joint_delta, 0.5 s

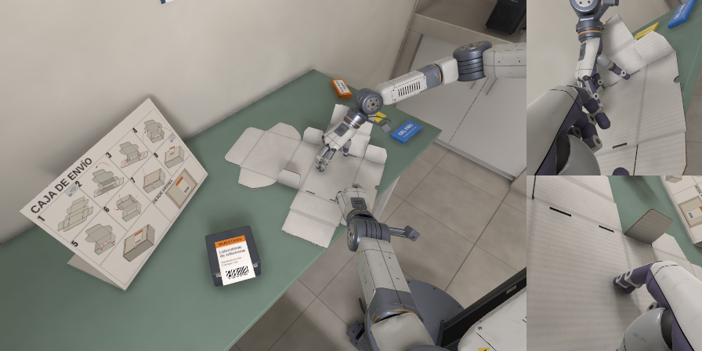R joints 53 40 -80 83 84 -37 -33, 551 -120 14, 4 3 -100, 42 91 5, 96, tips 15 -15 122, 23 106 124, 6 106 125, -10 40 66, -21 39 59. L joints 49 56 -92 113 47 -9 6, 422 77 61, 17 -35 -92, -40 83 -39, 28, tips 16 -17 107, 16 -77 108, 6 -44 74, -10 -40 66, -21 -39 60. Torso joints 813. Base. Camera 376 631 764, 34 -57 -75, -86 -51 0

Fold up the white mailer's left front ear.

R488484494465513498476495t502530506i500499500m499478502r500500500l501500500 L455449469395476579482501t500500499i500500500m500500500r500500500l500500500 T499
